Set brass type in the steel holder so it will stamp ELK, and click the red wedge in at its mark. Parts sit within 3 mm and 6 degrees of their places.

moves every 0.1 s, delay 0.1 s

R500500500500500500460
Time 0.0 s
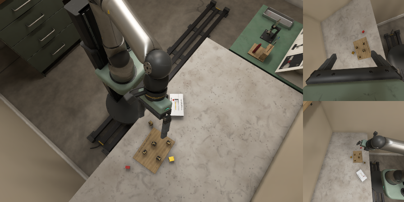C570 R504657282494585448436537568110e459611388

R500502501500500500460
R500505501501500500460
R500513504504500500462
R499525508507500500500
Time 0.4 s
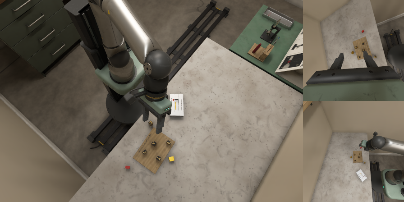C570 R504659282494586449436536568046e459611388

R499538512509500499500
R499547514512500499500
R499551516513501499500
R499552517514501498500
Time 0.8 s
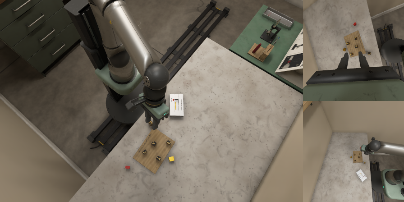C570 R504677287494593463437526573032e460611386

R499552517514501497500
R499553516514502498500
R499552516513502498500
R499550516513502497500
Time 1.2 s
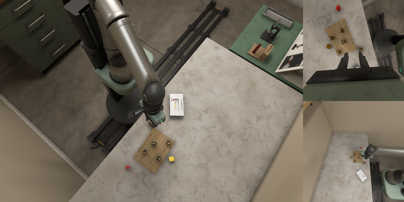C570 R504701295497598483440511579032e463611380

R499544515512503497500
R499536511509502498500
R499525507505501499500
R499515503
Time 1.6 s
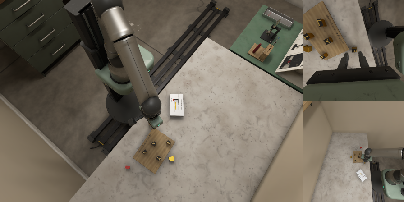C570 R503719301500600499442501582032e468612371

R500508501501500500500
R500504500
hold
R500500500
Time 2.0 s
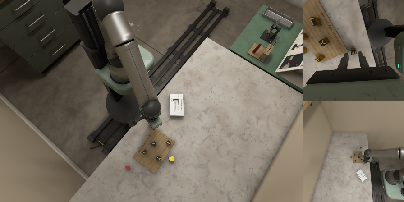C570 R503722301500600500442500582032e470612368

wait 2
R500504500
R500509501
R500512501
R500512500
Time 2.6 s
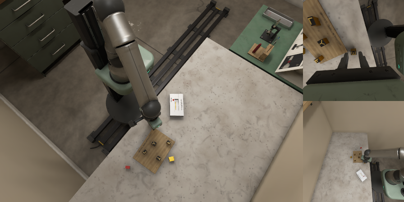C570 R503724301500600500442500582032e470613367

R500510500
R500507500
hold
hold
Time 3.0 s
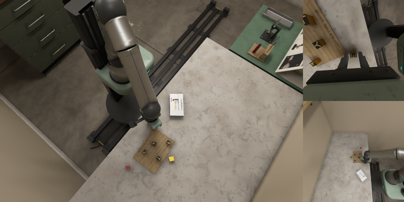C570 R503728301500600500442500582032e472613365

R500500500500500500468
hold
hold
hold
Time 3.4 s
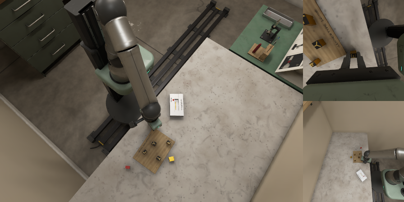C570 R503729301500600500442500582019e472613364

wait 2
R500498500
R501494500500502500500
R504485502500508500500
R509479505501516500500
R516478509502528500500
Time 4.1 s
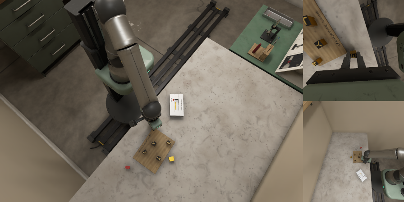C570 R504725302500600500447500585019e471613366

R521481511502539501500
R524488513502545501500
R526496514503548500500
R526500515503550499500
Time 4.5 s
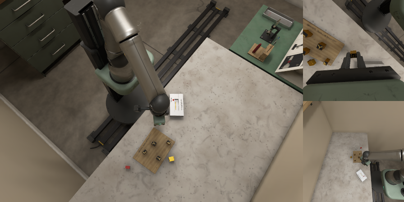C570 R512717306500600503499497600019e470612370

R526500515503550498500
R526499515502550498500
R526499515502550498500
R525500515502549497500
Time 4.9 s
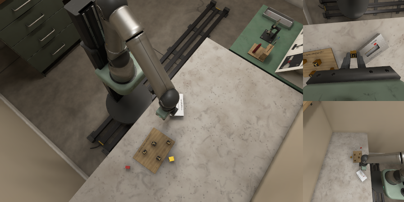C570 R524717313505600505568493573019e472612370

R524500514501546497500
R519501512501538498500
R514503509500528498500
R508504505500516498500
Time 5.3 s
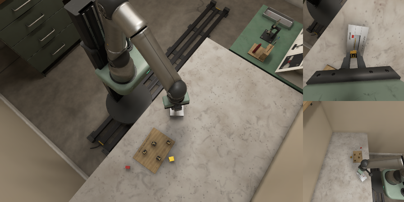C570 R534717319511599502598489514019e473612373

R503504502500507499500
R501504500
hold
hold
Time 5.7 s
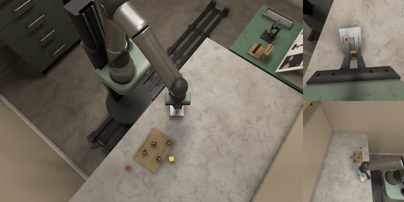C570 R536719320512599500599488498019e473612373

hold
R499504500
R499508501500499500500
R499508500
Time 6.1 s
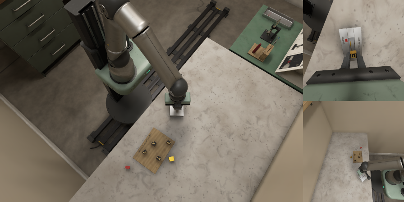C570 R536721320512599500599488498019e474612372

R499505500
R499502500
R499501500
R499502499500500502500
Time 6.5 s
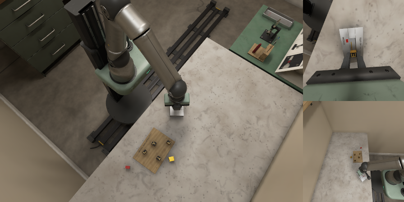C570 R536723321512599500599488499019e475613371

R499504499500500504500
R500505498500500506500
R501504498500500507500
R501504498500500507500
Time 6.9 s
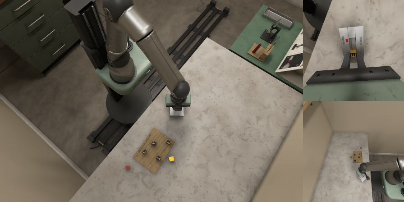C570 R536724320506600500600494499019e477613370

R501503499500500505500
R500502500
R500501501
hold
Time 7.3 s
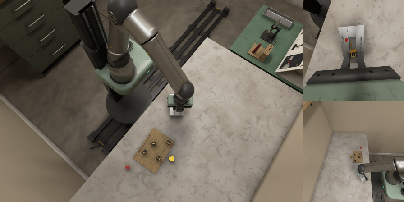C570 R536725320500600500600500499019e480614368

hold
R500500500500500500514
R500500500500500500513
hold
hold
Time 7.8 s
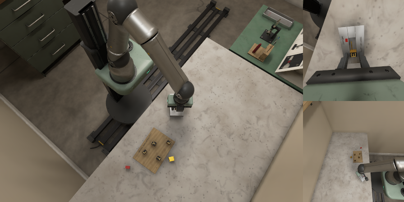C570 R536725320500600500600500499033e480614368

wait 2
R500498500
R500495500
R499489499501498500500
R498484498502494500500
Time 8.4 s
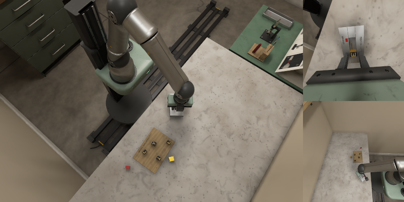C570 R536724320500600500600500499032e480614368

R494485494503487500500
R490490489504479501500
R487495485505470502500
R485498483505465502500
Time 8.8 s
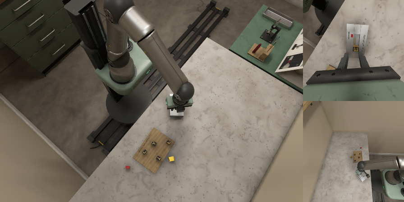C570 R534718317499600504598500519032e478614368

R484500482504463502500
R484500481503462502500
R484500480502462502500
R484500480501462502500
